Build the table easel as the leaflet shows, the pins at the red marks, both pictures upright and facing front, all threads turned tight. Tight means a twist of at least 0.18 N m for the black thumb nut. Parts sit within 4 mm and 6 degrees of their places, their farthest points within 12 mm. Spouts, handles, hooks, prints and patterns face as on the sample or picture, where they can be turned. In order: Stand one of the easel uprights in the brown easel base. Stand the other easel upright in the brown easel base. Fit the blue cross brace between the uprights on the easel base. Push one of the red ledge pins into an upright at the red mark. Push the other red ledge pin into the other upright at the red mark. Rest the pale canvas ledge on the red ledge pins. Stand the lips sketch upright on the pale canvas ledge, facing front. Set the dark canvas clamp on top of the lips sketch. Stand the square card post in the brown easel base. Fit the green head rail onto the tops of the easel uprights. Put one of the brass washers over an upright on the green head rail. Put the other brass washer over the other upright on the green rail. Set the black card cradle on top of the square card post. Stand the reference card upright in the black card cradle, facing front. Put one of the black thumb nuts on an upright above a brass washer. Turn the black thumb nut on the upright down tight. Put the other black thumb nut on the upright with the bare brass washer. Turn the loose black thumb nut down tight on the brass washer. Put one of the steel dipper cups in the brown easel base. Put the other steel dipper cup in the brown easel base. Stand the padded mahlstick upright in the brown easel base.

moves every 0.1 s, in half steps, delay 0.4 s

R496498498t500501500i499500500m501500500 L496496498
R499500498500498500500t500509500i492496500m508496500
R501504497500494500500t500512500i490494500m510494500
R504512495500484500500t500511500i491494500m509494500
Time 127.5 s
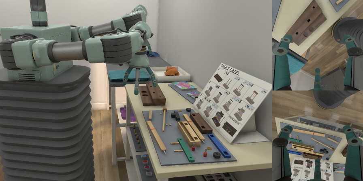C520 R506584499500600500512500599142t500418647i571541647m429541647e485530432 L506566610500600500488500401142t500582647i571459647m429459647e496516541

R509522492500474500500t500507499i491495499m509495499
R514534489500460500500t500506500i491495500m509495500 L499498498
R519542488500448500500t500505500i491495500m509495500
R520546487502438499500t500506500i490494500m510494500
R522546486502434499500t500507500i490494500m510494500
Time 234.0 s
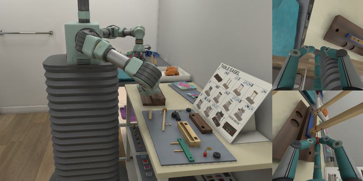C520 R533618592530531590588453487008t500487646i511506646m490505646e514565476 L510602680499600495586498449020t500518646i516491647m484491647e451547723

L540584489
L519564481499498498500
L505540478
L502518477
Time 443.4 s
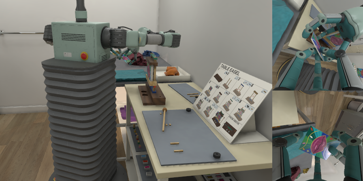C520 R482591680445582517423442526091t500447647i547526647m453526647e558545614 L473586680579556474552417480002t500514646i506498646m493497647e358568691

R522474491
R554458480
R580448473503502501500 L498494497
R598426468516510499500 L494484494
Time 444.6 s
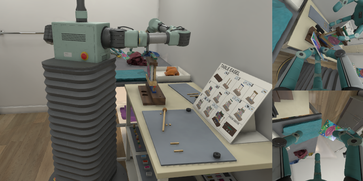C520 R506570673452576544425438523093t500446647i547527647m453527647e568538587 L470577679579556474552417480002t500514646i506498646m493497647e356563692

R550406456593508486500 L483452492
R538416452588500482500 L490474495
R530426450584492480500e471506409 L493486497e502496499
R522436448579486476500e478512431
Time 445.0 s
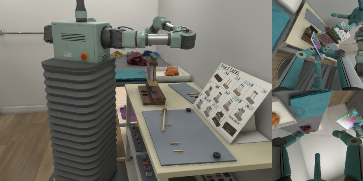C520 R519550670465549580425434507093t500446647i547527647m453527647e569538561 L464559676579556474553417480002t500514646i506498646m493497647e352552694

R520442445579480471500
R516450440577474465500
R508462431575466454500
R502470425572460445500
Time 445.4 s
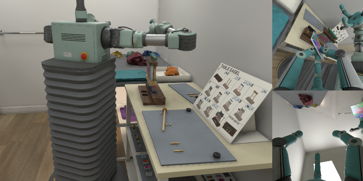C520 R527535663470508595419445479093t500446647i547527647m453527647e564537539 L462553675579556474553417480002t500514646i506498646m493497647e351549694

R496486419562454434500
R495502418551452427500
R493518419537452420500
R494530423525454416500
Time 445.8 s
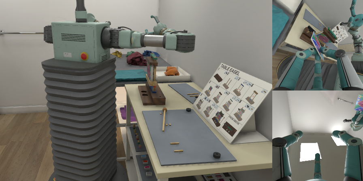C520 R530526654457475586416477451093t500446647i547527647m453527647e561538532 L462553675579556474552417480002t500514646i506498646m493497647e352549694

R496540427511458413500 L496498498
R501548431501464412500
R505556433489472412500
R509560435480480413500
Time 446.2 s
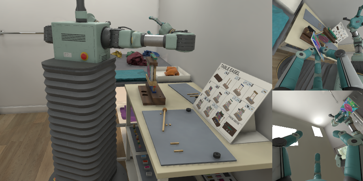C520 R529525640427474563432526432093t500446647i547527647m453527647e561538533 L462553675579556474552417480002t500514646i506498646m493497647e352549694

R514564437471488414500e501496502
R520566438465496415500e500498500
R524568437460504419500
R527570438457512421500
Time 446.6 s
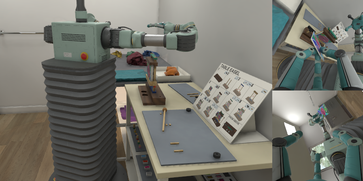C520 R529534628412513545468553421093t500446647i547527647m453527647e562537534 L462553675579556474552417480002t500514646i506498646m493497647e351549694

R530572436452520424500
R534574434450528425500
R538576429449538428500
R538576426450544432500
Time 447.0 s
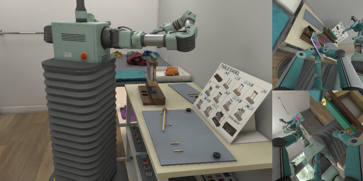C520 R532546618427559534495546411093t500446647i547527647m453527647e561536533 L462553675579556474552417480002t500514646i506498646m493497647e351549694

R538572429454548439500e490484480
R535564435462546448500e491488486
R527548450473538461500
R518532465484526475500
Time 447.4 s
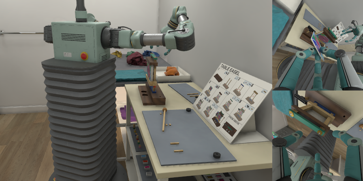C520 R538560607462590521496521402093t500446647i547527647m453527647e559534530 L462553675579556474552417480002t500514646i506498646m493497647e351549694

R509516480491514486500
hold
hold
hold
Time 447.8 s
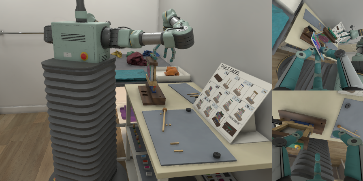C520 R545571595494600504474502404093t500446647i547527647m453527647e557532526 L462553675579556474552417480002t500514646i506498646m493497647e352549694

hold
hold
hold
R496498498 L494498499
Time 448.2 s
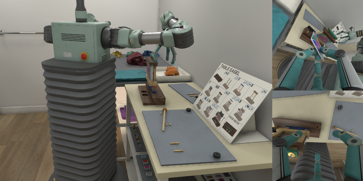C520 R547574593500600500468500405093t500446647i547527647m453527647e556531525 L462553675579556474552417480002t500514646i506498646m493497647e352549694

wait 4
B500500496
B500500487
B500500473
B501500459
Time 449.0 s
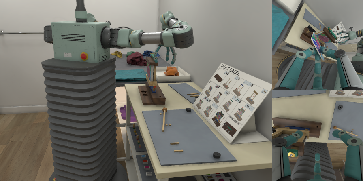C520 R547574593500600500468500405093t500446647i547527647m453527647e556531525 L461553675579556474552417480002t500514646i506498646m493497647e351549694

B501500447
B501500436
R497498499 B500500428
B500501421
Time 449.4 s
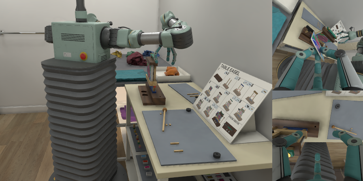C520 R547574587500600500464500407093t500446647i547527647m453527647e555531521 L466553674577556470551417478002t500514646i506498646m493497647e355549696

B501501418
B501500416
B501500418
B500500422
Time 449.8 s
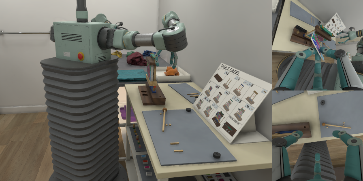C520 R547574565500600500448500415093t500446647i547527647m453527647e543531500 L482553665571556457547417469002t500514646i506498646m493497647e376549706

B501500429
B501500438
B501500448
B500500461
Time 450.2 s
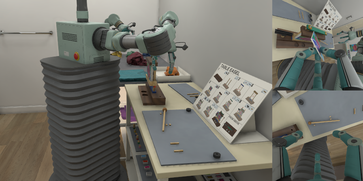C520 R540574538500600500430500429093t500446647i547527647m453527647e522531475 L500553649559556442538417459002t500514646i506498646m493497647e405549714

L497498502 B500500475
B500501489
hold
hold
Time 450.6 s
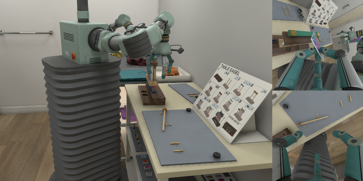C520 R532574519500600500419500442093t500446647i547527647m453527647e502531460 L511553636549556433531417453002t500514646i506498646m493497647e430549715

hold
hold
hold
hold
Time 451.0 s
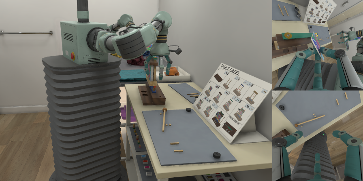C520 R530574516500600500417500444093t500446647i547527647m453527647e497531456 L512553634547556432530417452002t500514646i506498646m493497647e436549715

hold
hold
L487494506485498502500
L478490509467494504500
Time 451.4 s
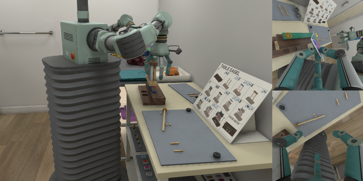C520 R530574516500600500417500444093t500446647i547527647m453527647e497531456 L512553634547556432530417452002t500514646i506498646m493497647e436549715

L465484515438490511500
L461476520418486517500
L466472524401484523500
L477468527394482527500
L489468531391480534500
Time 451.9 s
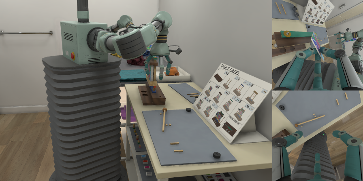C520 R530574516500600500417500444093t500446647i547527647m453527647e497531457 L511552634547550427532414461002t500514646i506498646m493497647e434552716

L499468536390480536500
L510472541391480541500
L517476549392480543500
L523484554391480545500
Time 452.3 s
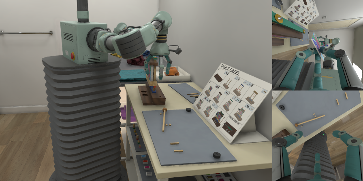C520 R530574517500600500417500444093t500446647i547527647m453527647e497531457 L506547638550514415545412513002t500514646i506498646m493497647e422570715

L528494558392480547500
L532506562393478551500
L538516564395478555500
L539526565397476558500
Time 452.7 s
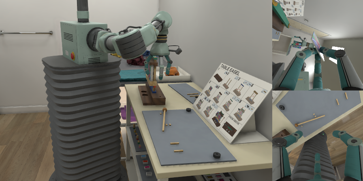C520 R530574516500600500417500444093t500446647i547527647m453527647e497531457 L508542645561477424558448563002t500514646i506498646m493497647e414587708

L541536564398476560500
L540552562403474564500
L538564559408474568500
L534576550413472572500
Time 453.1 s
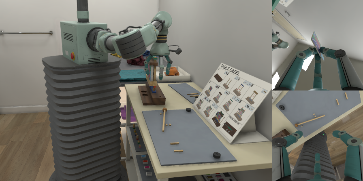C520 R530574516500600500417500444093t500446647i547527647m453527647e497531457 L515542655579461452556511582002t500514646i506498646m493497647e408592706

L527582539418472576500
L520586528424474579500
L513588520430476580500
L502586511437476583500e557436516
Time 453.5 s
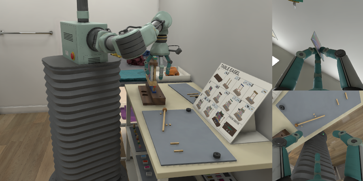C520 R530574517500600500417500444093t500446647i547527647m453527647e497531457 L522551666595475482530569566002t500514646i506498646m493497647e407581712

L492584503440478585500e560422516
L482576495449480587500e565412513
L474566488455484590500
L466550484465488586500
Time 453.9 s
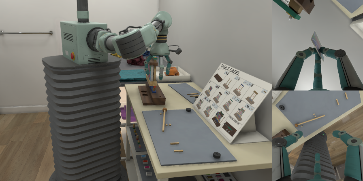C520 R530574516500600500417500444093t500446647i547527647m453527647e497531457 L526566671599515499486594532002t500514646i506498646m493497647e414574715

L462534481472492579500
L463520483480496562500
L471508488486498545500
hold
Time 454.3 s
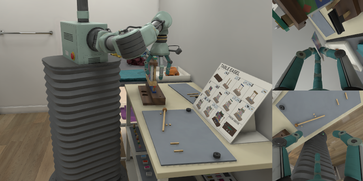C520 R530574516500600500417500444093t500446647i547527647m453527647e497531457 L524580670581559499441581502002t500514646i506498646m493497647e424561717

L489498498496500512500
L494498499
hold
hold
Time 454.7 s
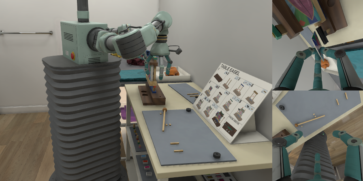C520 R530574516500600500417500444093t500446647i547527647m453527647e497531457 L518585668556582493417556493002t500514646i506498646m493497647e432549717

hold
hold
L497506499494496502500
L497516499487492506500
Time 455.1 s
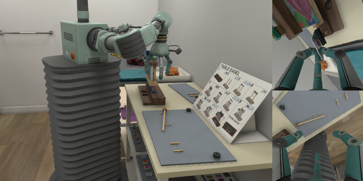C520 R530574516500600500417500444093t500446647i547527647m453527647e497531456 L517585668553584492415553493002t500514646i506498646m493497647e433547717

L500522500485492507500
L504524500490494506500
L507520500495496503500
L509514499498498504500
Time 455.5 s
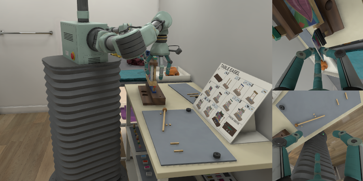C520 R530574516500600500417500444093t500446647i547527647m453527647e497531456 L517585667553584492415552491002t500514646i506498646m493497647e433547717

L513504501498500511500
L521496503498500523500
L528490506496500535500
L533486507497502544500
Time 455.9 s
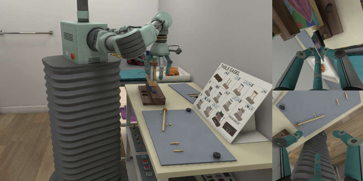C520 R530574516500600500417500444093t500446647i547527647m453527647e497531456 L518589667550586489414549485002t500514646i506498646m493497647e433549716

L535486506495502548500
L535488506495502548500
L535492506495502548500
L535494506495502548500
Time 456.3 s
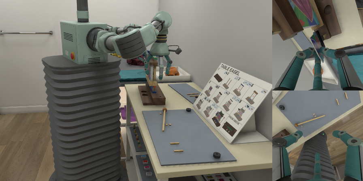C520 R530574516500600500417500444093t500446647i547527647m453527647e497531457 L522589668539591487408537484002t500514646i506498646m493497647e439546714

L535496506498502549500
L534498505497502547500
L527496504499502536500
L517496504498500523500
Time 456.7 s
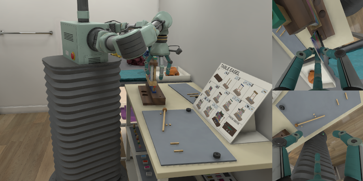C520 R530574516500600500417500444093t500446647i547527647m453527647e497531457 L527588669512598485402510485002t500514646i506498646m493497647e453537706

L502494506499500506500
L491496508501500494500
L484498505502500489500
L485500502505500485500
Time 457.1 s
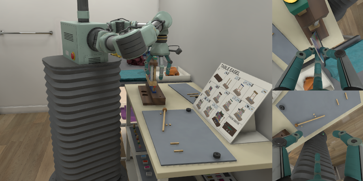C520 R530574516500600500417500444093t500446647i547527647m453527647e497531456 L532588669487598483402485487002t500514646i506498646m493497647e469532692

L486500497506500487500
L489502493509500487500
L491502489511500491500
L490502488514500491500
